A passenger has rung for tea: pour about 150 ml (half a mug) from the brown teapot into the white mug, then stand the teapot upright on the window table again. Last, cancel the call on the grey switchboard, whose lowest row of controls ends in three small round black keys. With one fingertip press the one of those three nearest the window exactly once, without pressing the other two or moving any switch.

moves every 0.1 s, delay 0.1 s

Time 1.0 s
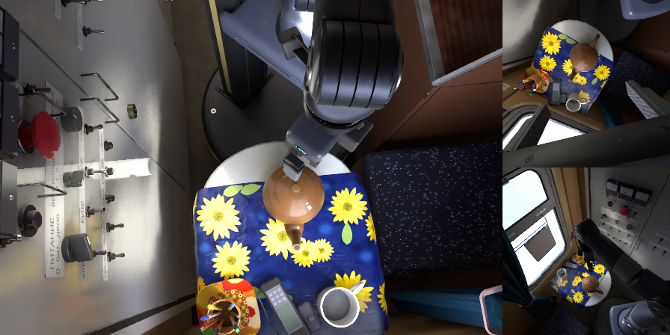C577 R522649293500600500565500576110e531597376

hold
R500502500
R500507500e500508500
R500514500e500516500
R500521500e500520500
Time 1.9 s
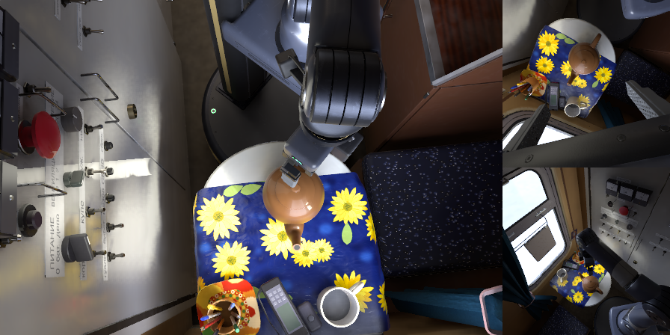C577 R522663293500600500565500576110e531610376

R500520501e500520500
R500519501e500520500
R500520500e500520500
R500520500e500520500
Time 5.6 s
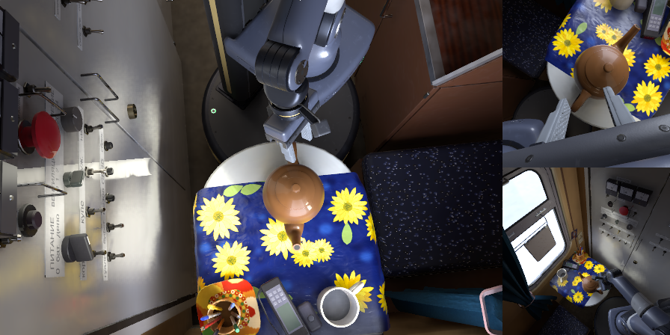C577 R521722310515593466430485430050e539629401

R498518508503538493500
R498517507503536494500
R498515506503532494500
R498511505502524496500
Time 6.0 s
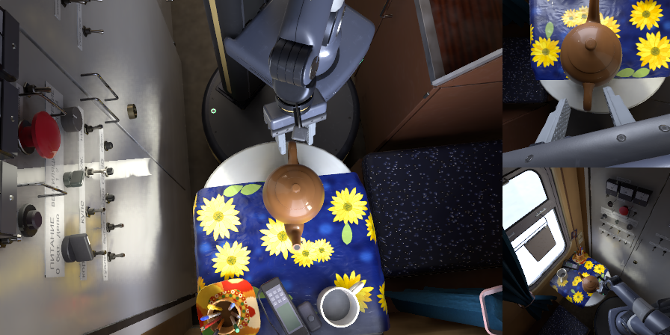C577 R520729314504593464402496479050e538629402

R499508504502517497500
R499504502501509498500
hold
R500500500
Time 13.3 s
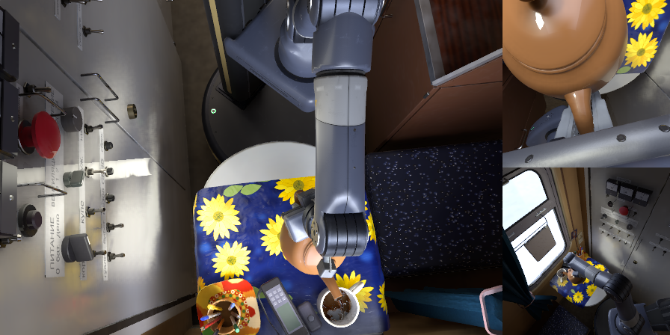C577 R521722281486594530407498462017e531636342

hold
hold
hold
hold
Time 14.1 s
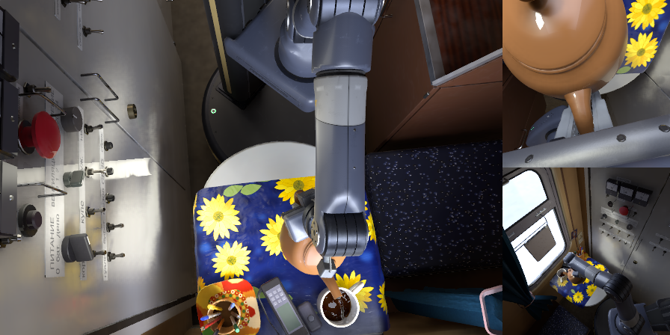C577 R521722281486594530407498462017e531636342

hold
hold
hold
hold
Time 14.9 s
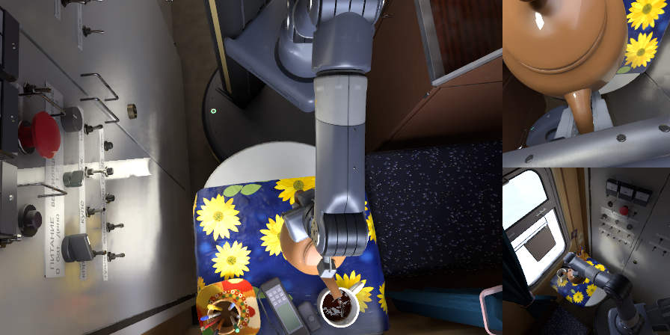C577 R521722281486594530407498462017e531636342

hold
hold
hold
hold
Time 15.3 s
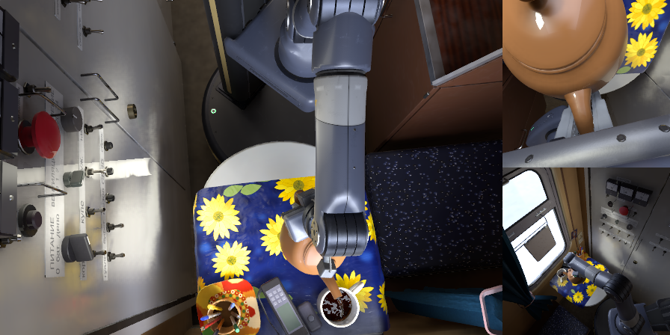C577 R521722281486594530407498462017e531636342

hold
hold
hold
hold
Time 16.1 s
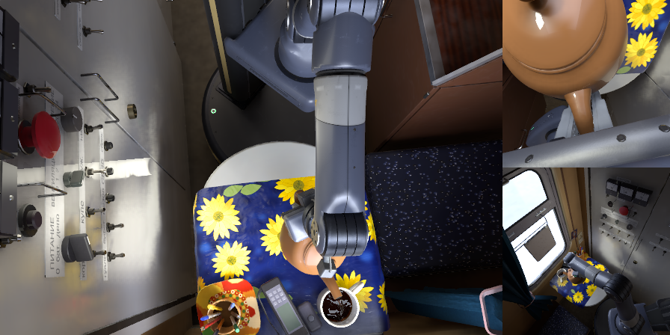C577 R521722281486594530407498462017e531636342

hold
hold
hold
hold
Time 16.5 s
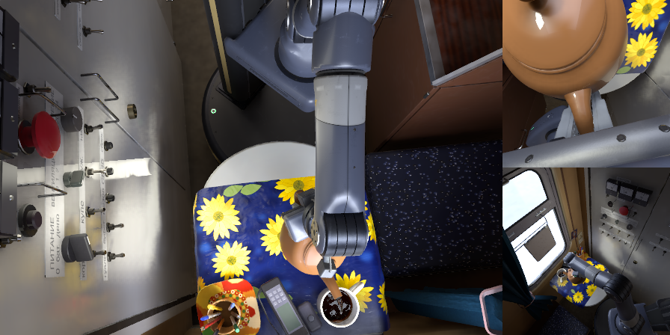C577 R521722281486594530407498462017e531636342

hold
hold
hold
hold
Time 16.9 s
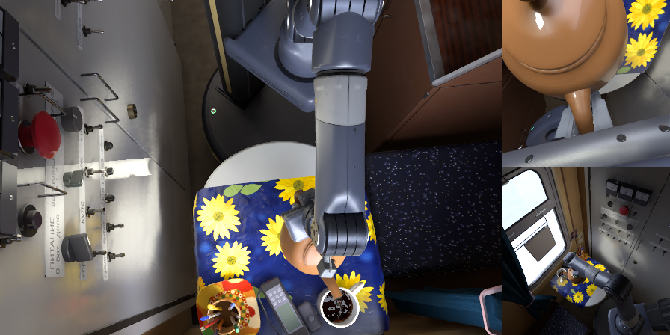C577 R521722281486594530407498462017e531636342

hold
hold
hold
hold
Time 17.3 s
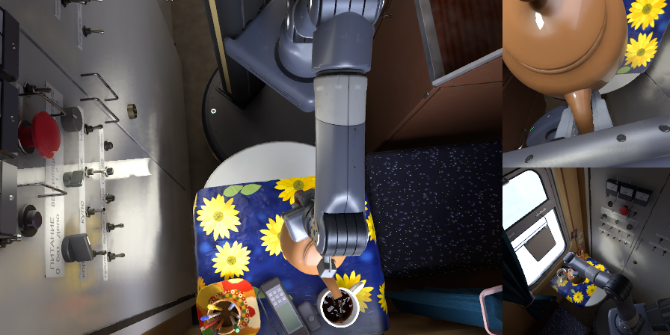C577 R521722281486594530407498462017e531636342

hold
R499499502494500498500
R498501505489500496500
R497503508485500494500
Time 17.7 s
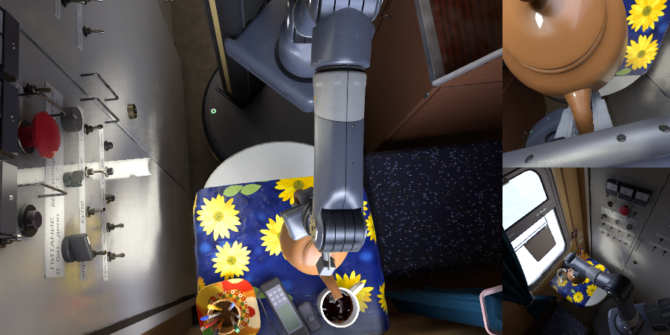C577 R521723282488596524407498462017e531634346

R497505508483500493500
R498507507481500492500
R498508506481501493500
R499509511482503494500
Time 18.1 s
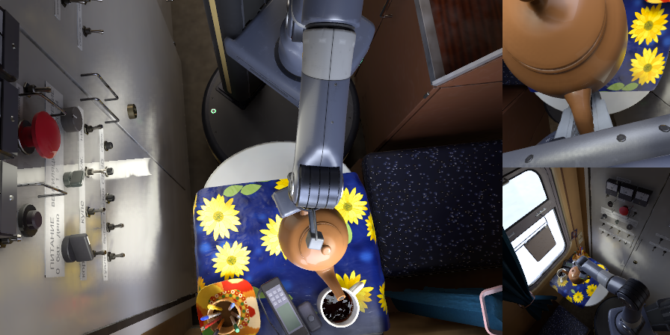C577 R520728285498600498407498463017e529630360

R500511518483506494500
R500515526485510494500
R500518530486513496500
R500521532486514497500
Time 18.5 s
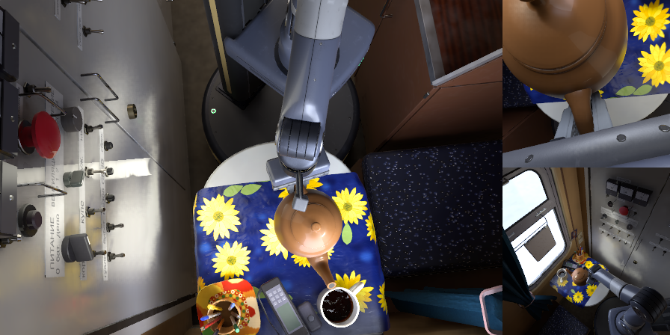C577 R520736295503597477403498478017e530627374

R501523532487514497500
R501528530490513498500
R500531526494511499500
R500529518497507499500
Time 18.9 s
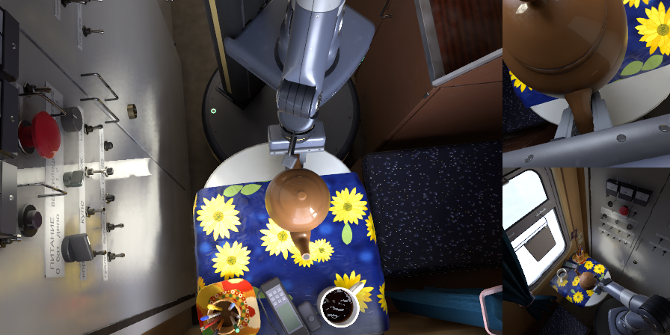C577 R520750309499594465400499498017e531627378

R501521506497503500500
R501514500
R501507500
R501501500
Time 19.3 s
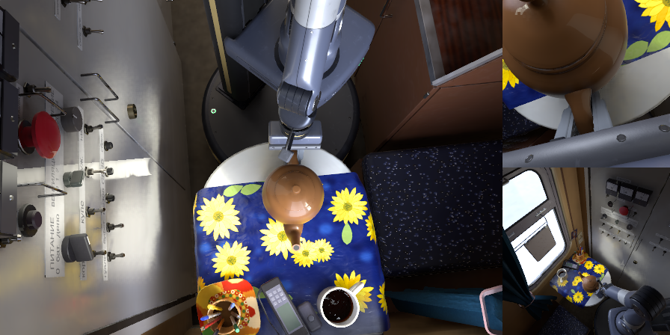C577 R520758310499593464400499501017e529628368

hold
hold
hold
hold
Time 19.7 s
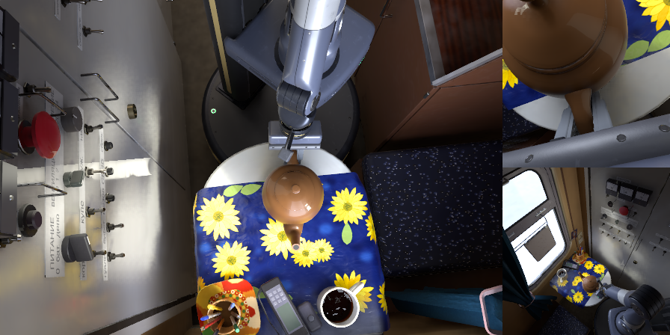C577 R520758311499593464400499501017e529628368

hold
hold
hold
hold
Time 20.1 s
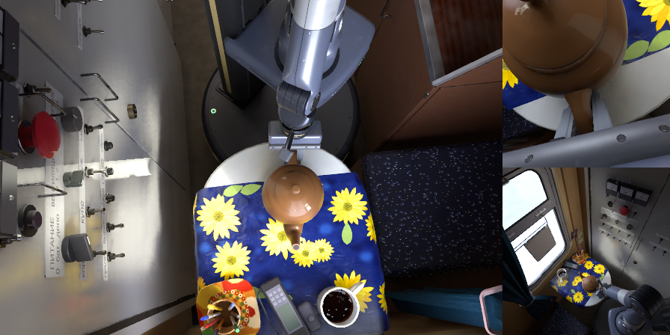C577 R520758311499593464400499501017e529628368

hold
hold
hold
hold
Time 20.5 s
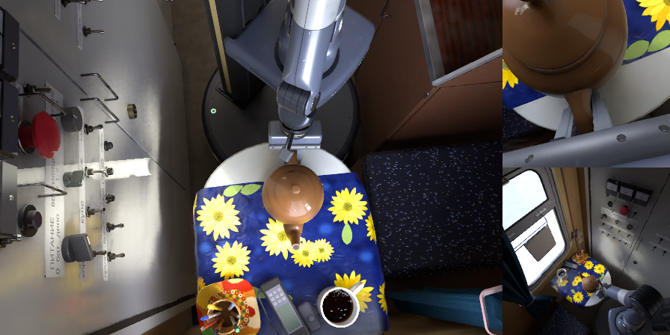C577 R520758311499593464400499501017e529628368

hold
hold
hold
hold
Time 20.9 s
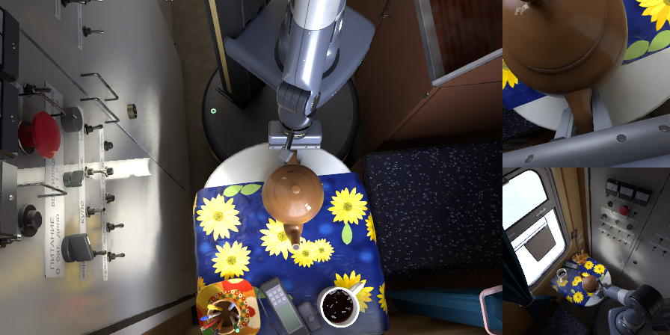C577 R520758311499593464400499501017e529628368

hold
hold
hold
hold
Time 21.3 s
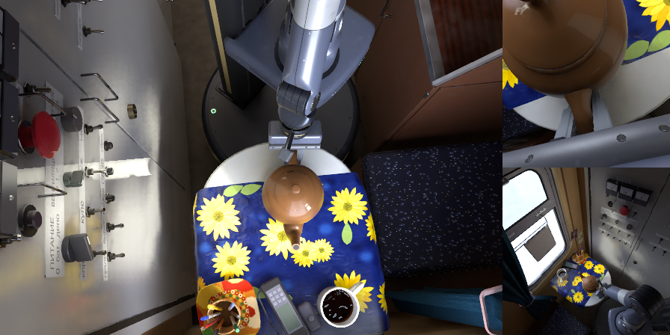C577 R520758311499593464400499501017e529628368

R500498499499500501533
R500500499501500500500
hold
hold
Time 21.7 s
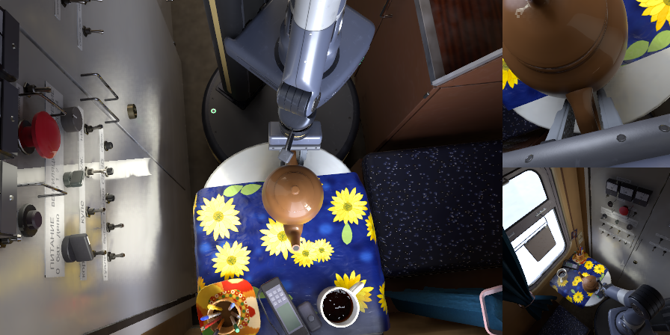C577 R520758310499594465400499501045e529628368

hold
hold
hold
R501495502
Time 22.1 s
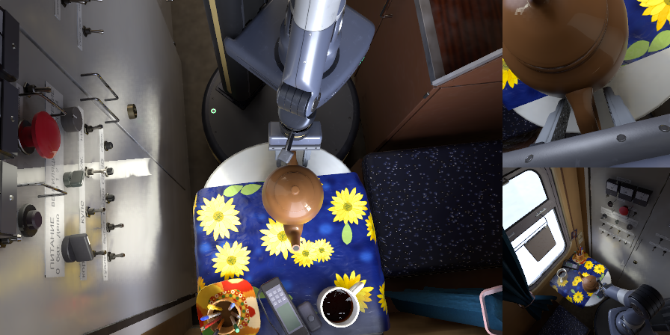C577 R520758310499594465400499501050e529628368

R501487505
R501474509500499500500
R500461513501498500500
R496459512506493502500
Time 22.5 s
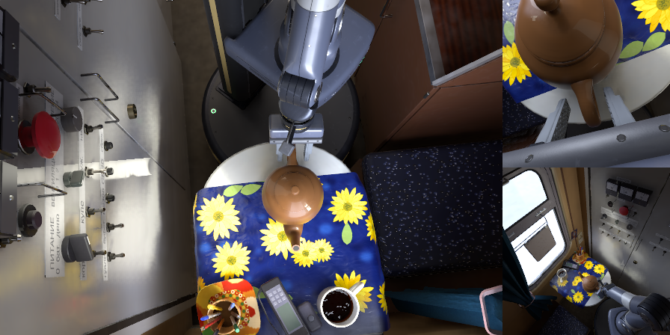C577 R520747314499594465400499500050e533627386

R490466505513484504500
R486475498517479505500
R485479495518477505500
R485481495518477505500
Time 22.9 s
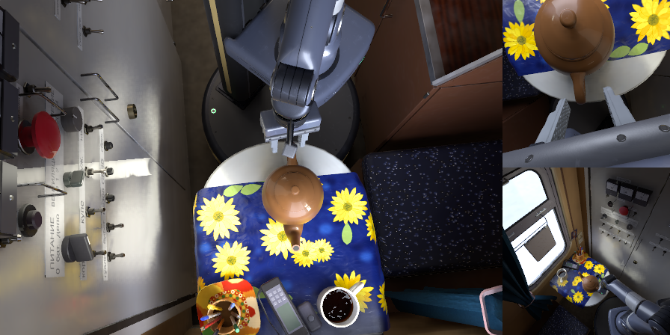C577 R515735315499599487404496471050e534627388

R484481495518477505500
R484481495518477505500
R484481495518478505500
R483480495518477506500
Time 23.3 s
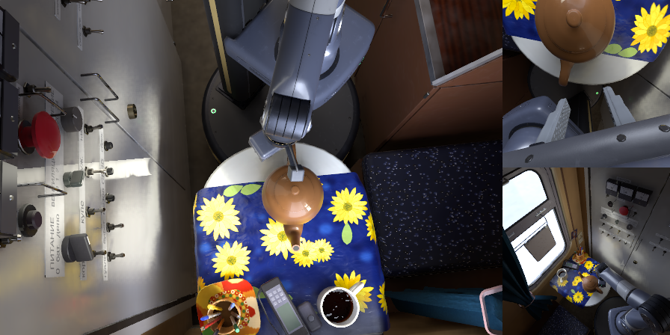C577 R506725312490598516424503436050e530627376

R483480495518477506500
R483483495518478505500
R482486493518477505500
R482490493517477505500
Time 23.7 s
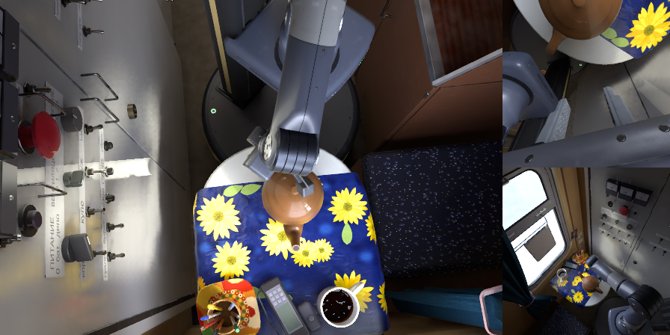C577 R500718310476591534446516417050e529629365

R482492493517478505500
R481493492518477506500
R481493491518477506500
R481493491517477505500
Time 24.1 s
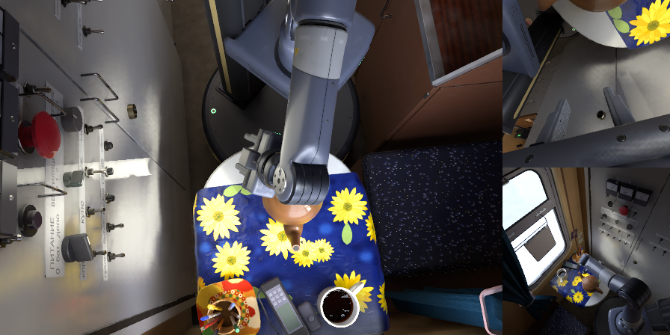C577 R491714306455578544474537410050e528631355

R481492491517477505500
R481492490518477506500
R482493489518477506500
R481493489517477505500
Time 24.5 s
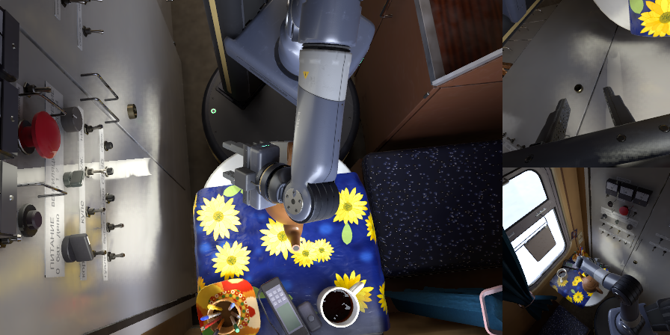C577 R483711302434561544501559419050e529633348

R480492488517477505500
R478491487517477505500
R476491486518477506500
R475492486518477506500
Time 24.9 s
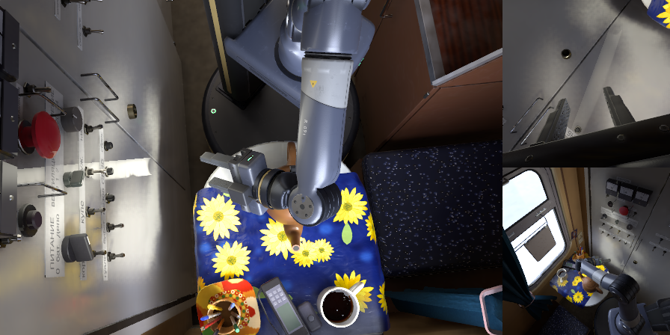C577 R472707295415543530522581446050e529634347

R475492485518477505500
R476492484517477505500
R477492484517477505500
R478493485517477505500
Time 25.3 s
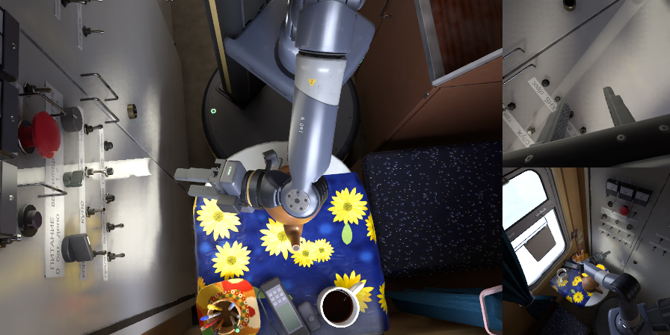C577 R462704289406532510529593475050e527634348

R480493486515479505500
R483494488512483504500
R488496491509488503500
R494498496505493501500
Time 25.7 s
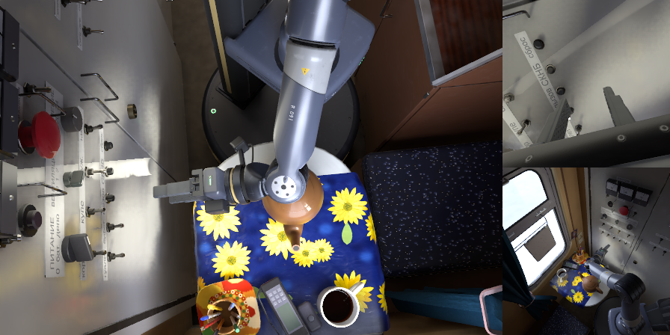C577 R455702283404526491526597501050e525633351

hold
hold
R499500500
R492499500
